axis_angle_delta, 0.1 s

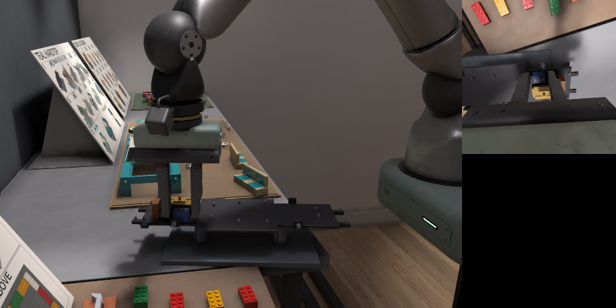R 555 140 75, 0 0 -100, 98 -21 0, 30. Base. Camera 581 687 323, -17 -94 -30, -98 17 0

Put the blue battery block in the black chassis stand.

rotation: 0.29 0.92 -0.27 0.1; gripper: 3.6
